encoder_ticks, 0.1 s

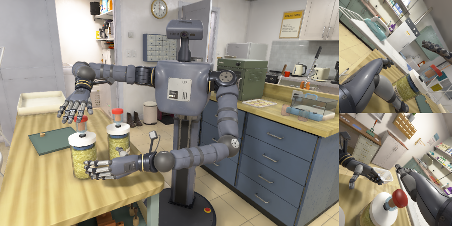R joints 102 68 -96 116 71 -44 32, 567 -231 218, 25 12 -96, 87 41 28, 28, tips 56 104 74, 27 141 101, 4 153 102, -17 141 102, -40 123 85. L joints 44 12 -52 73 111 -28 17, 587 -140 118, -28 -96 -6, -96 28 2, 96, tips 15 20 118, 21 -114 120, 3 -114 121, -13 -115 117, -29 -112 97. Torso joints 684. Base. Camera 1146 287 502, -91 -29 -31, -32 95 4
3206,2824,955,3363,2851,1542,2416,28,56,104,74,27,141,101,4,153,102,-17,141,102,-40,123,85,2543,2184,1458,2880,3316,1733,2245,96,15,20,118,21,-114,120,3,-114,121,-13,-115,117,-29,-112,97,684,0,0,2048

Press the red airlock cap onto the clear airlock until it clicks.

3108,2860,958,3410,2620,1677,2564,28,56,104,74,27,143,97,5,153,102,-17,145,98,-40,122,86,2543,2184,1459,2880,3316,1733,2244,96,15,21,118,21,-114,119,3,-114,122,-13,-114,117,-29,-113,96,684,0,0,2048
